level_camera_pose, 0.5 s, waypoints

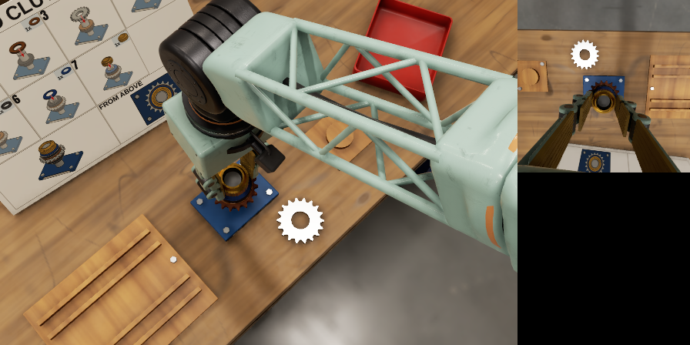R -35 808 290, 0 100 0, -81 0 -58, 48. Camera 930, 1 94 34, 100 -1 0
R491702322500600500419500442048

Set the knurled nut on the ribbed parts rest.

R491699322500600500419500442039
